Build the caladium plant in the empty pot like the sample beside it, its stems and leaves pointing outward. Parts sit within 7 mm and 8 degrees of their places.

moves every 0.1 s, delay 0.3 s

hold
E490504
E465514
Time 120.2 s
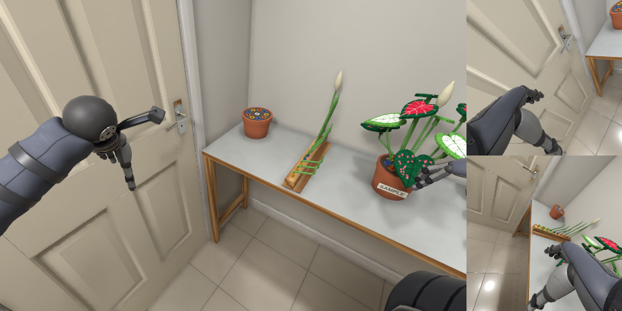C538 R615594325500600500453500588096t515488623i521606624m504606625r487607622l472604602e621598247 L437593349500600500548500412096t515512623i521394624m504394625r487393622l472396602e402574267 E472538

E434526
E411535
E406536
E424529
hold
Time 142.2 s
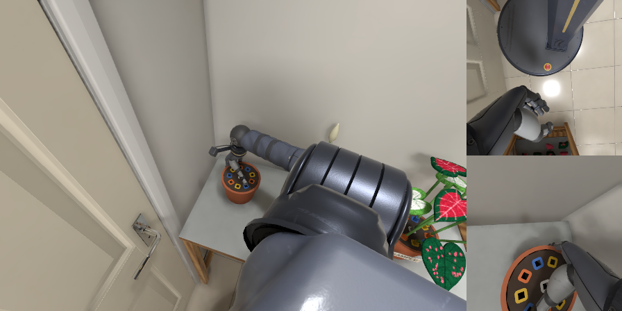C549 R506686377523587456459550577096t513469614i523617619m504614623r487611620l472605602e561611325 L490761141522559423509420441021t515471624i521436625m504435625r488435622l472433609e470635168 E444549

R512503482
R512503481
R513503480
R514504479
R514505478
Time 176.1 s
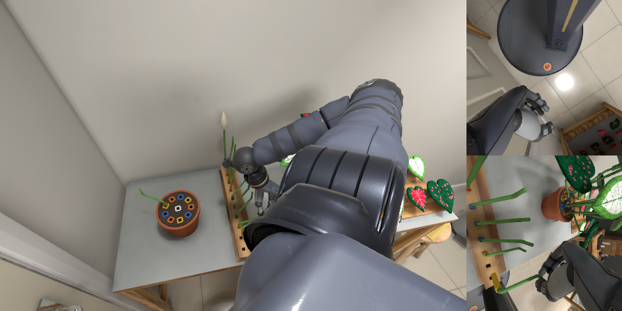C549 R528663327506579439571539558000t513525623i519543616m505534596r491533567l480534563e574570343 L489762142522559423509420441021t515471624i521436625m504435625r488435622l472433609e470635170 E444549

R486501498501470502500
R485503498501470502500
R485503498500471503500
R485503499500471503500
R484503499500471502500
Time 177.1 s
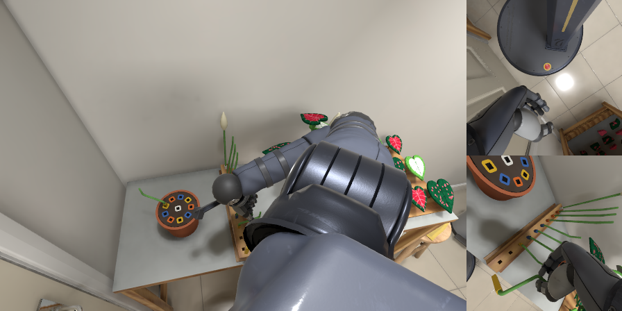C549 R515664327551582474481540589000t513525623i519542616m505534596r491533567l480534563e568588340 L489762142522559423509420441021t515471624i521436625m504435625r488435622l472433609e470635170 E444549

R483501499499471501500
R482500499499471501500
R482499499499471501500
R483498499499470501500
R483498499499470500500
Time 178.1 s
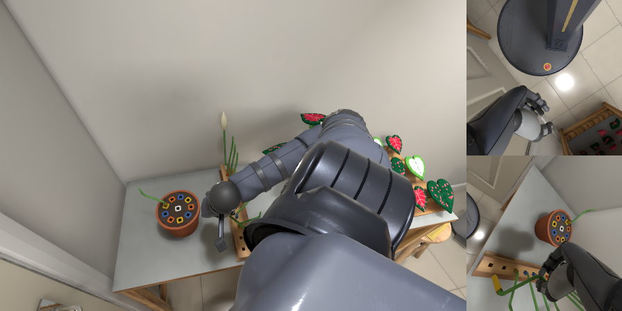C549 R494664329543584533410541515000t513525623i519542616m505534596r491533567l480534563e564588342 L489762142522559423509420441021t515471624i521436625m504435625r488435622l472433609e470635170 E444549

R484493497500471500500
R485492497500471501500
R486491496501470501500
R486490495501470501500
R486489494501471501500
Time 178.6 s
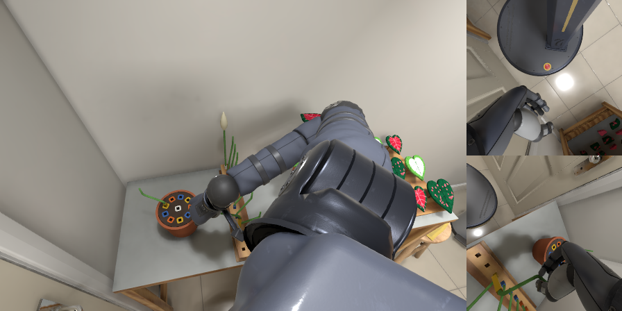C549 R485661328522584551414541469000t513525623i519542616m505534596r491533567l480534563e563584345 L489762142522559423509420441021t515471624i521436625m504435625r488435622l472433609e470635170 E444549

R486488494501471501500
R487488494501470502500
R488487493500470502500
R488486493500470502500
R488486491500470502500
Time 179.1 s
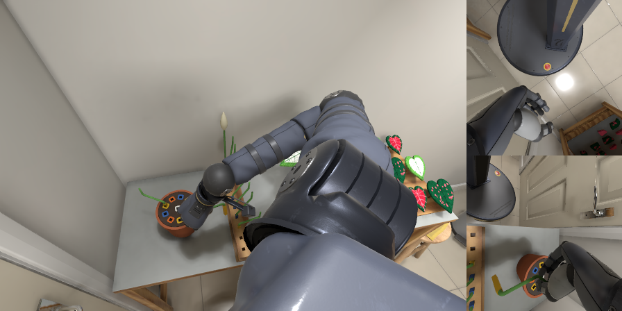C549 R476655325486582555446540426000t513525623i519542616m505534596r491533567l480534563e561579347 L489762142522559423509420441021t515471624i521436625m504435625r488435622l472433609e470635170 E444549

R488485491500471502500
R489485490500471502500
R490485489500470503500
R491486488500470503500
R492487487499470502500
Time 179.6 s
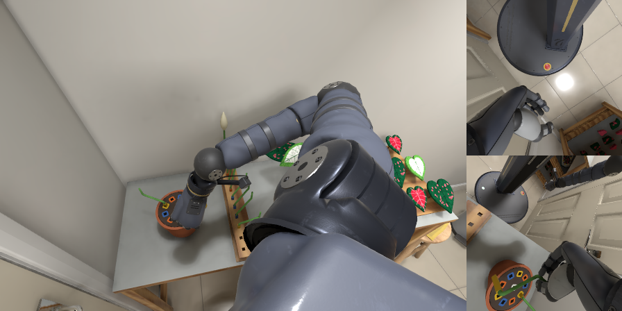C549 R468647320456581539492539408000t513525623i519542616m505534596r491533567l480534563e559576350 L489762142522559423509420441021t515471624i521436625m504435625r488435622l472433609e470635170 E444549

R493490489499472501500
R494495491499476501500e486503504
R497505494500485501500
R499515496500493500500
R500520498500497500500
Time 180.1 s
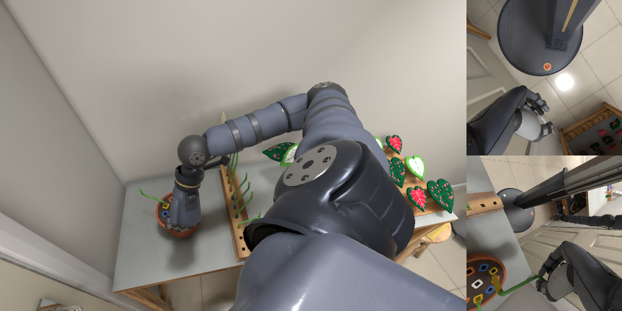C549 R463640312440579509539539417000t513525623i519542616m505534596r491533567l480534563e553577351 L489762142522559423509420441021t515471624i521436625m504435625r488435622l472433609e470635170 E444549

R500519499
R500516500
R500513500
hold
R500502500
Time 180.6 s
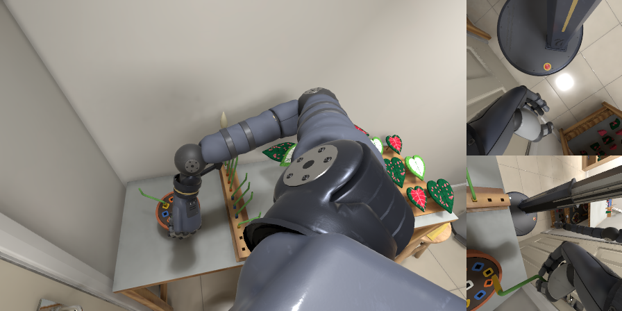C549 R462649310438579502548539421000t513525623i519542616m505534596r491533567l480534563e549580351 L489762142522559423509420441021t515471624i521436625m504435625r488435622l472433609e470635170 E444549

hold
hold
R500502501501501501500
R500504501501501502500
R500505501501501502500
R500506501502501502500
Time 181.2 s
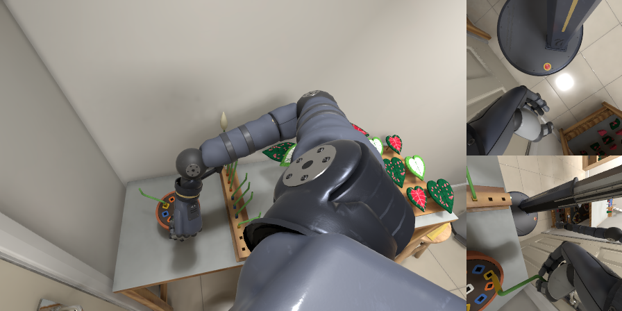C549 R462651310439579502548539421000t513525623i519542616m505534596r491533567l480534563e549582351 L489762142522559423509420441021t515471624i521436625m504435625r488435622l472433609e470635170 E444549

R499506501502501502500
R499505500501501502500
hold
hold
hold
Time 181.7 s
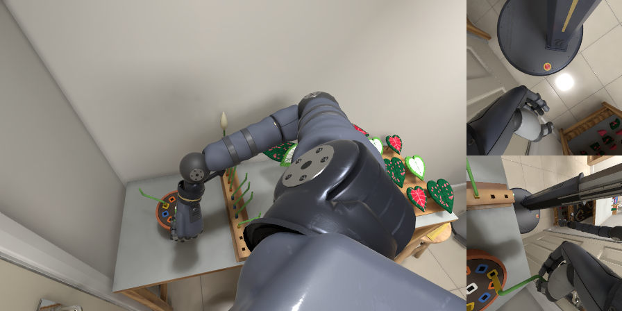C549 R462654311436577505545543422000t513525623i519542616m505534596r491533567l480534563e550582350 L489762142522559423509420441021t515471624i521436625m504435625r488435622l472433609e470635170 E444549

R501502500501499500500
R501504500
R500505500501499499500
R500505500
R500505500500500499500
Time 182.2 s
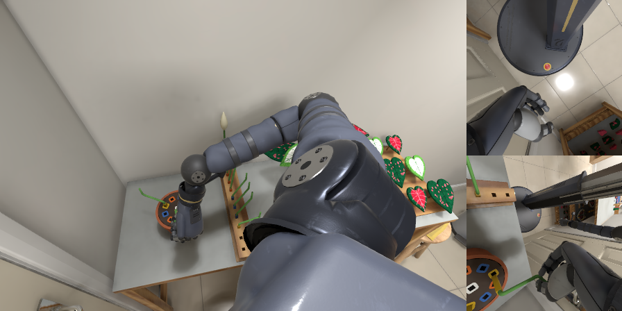C549 R462655311435576506544544422000t513525623i519542616m505534596r491533567l480534563e550583350 L489762142522559423509420441021t515471624i521436625m504435625r488435622l472433609e470635170 E444549

R501506499
R500505499
R500504500
hold
R500501500
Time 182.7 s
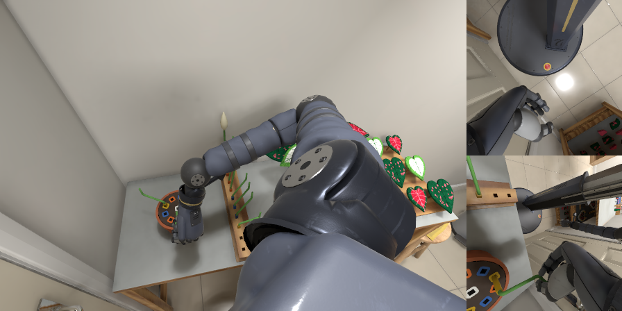C549 R462659311436577506545544422000t513525623i519542616m505534596r491533567l480534563e549584350 L489762142522559423509420441021t515471624i521436625m504435625r488435622l472433609e470635170 E444549

hold
hold
R499506500
R499513500
R500515499
R500514499
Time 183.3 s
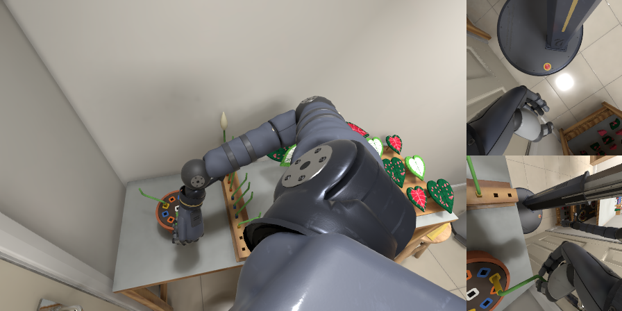C549 R462659311436577506545544422000t513525623i519542616m505534596r491533567l480534563e549585350 L489762142522559423509420441021t515471624i521436625m504435625r488435622l472433609e470635170 E444549

R500511499
R500508499
R501504499
hold
hold
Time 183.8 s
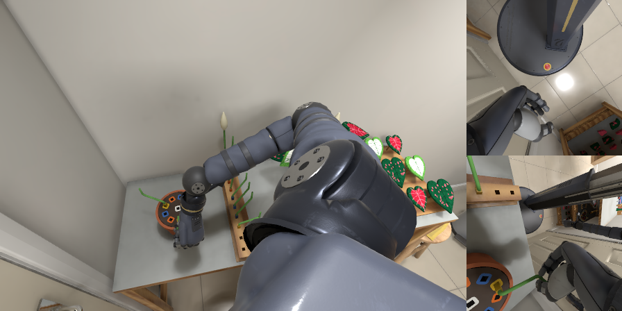C549 R462666311436577506545544422000t513525623i519542616m505534596r491533567l480534563e548588348 L489762142522559423509420441021t515471624i521436625m504435625r488435622l472433609e470635170 E444549

hold
Rt503492501m500501500
Ri500498499
Rt503492500
Rt501492500i500499500
